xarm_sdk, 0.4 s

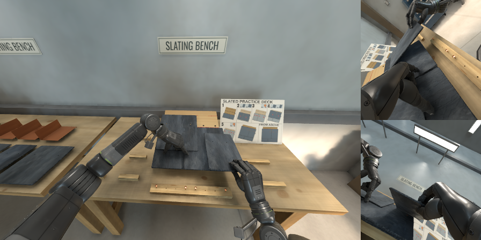R 451 -190 943, 94 29 -19, 19 5 98, 0, tips 14 37 124, 20 51 123, 4 51 123, -13 51 122, -27 49 108. L 548 52 893, 14 0 -99, 2 100 1, 72, tips 15 12 123, 16 -106 124, 6 -44 75, -10 -40 66, -21 -39 60. Base. Head 3 28. Camera 121 3 1366, 84 5 -53, 5 -100 0
right.set_servo_cartesian([451.1, -190.1, 943.1, 101.1, -0.3, 106.9])
right.set_gripper_position(0)
right.move_thumb(13.7, 37.1, 124.3)
right.move_index(20.3, 50.7, 123.2)
right.move_middle(4.4, 51.1, 123.5)
right.move_ring(-12.8, 50.8, 121.5)
right.move_little(-27.1, 48.7, 107.9)
left.set_servo_cartesian([547.9, 51.6, 893.1, 179.7, 7.9, 178.9])
left.set_gripper_position(639)
left.move_thumb(15.3, 12.3, 123.0)
left.move_index(15.5, -106.1, 123.6)
left.move_middle(6.1, -43.6, 74.6)
left.move_ring(-10.1, -40.3, 66.4)
left.move_little(-21.4, -39.3, 59.9)
base.move(0.0, 0.0, 0.0)
head.move(3.0, 28.1)

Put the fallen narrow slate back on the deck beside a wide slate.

right.set_servo_cartesian([454.6, -190.6, 890.0, 101.8, 2.5, 106.1])
right.move_thumb(15.5, 72.0, 106.8)
right.move_index(19.4, 29.1, 110.4)
right.move_middle(4.9, 46.1, 121.3)
right.move_ring(-12.0, 46.3, 119.6)
right.move_little(-27.0, 51.2, 108.7)
left.set_servo_cartesian([547.8, 51.7, 893.0, 179.7, 7.9, 178.9])
left.set_gripper_position(641)
left.move_thumb(15.6, 12.7, 122.8)
left.move_index(15.5, -106.0, 123.8)
left.move_middle(6.6, -43.7, 75.1)
left.move_ring(-10.2, -40.0, 67.0)
left.move_little(-20.5, -38.8, 60.3)
base.move(0.0, -0.1, 0.0)
head.move(3.1, 28.2)
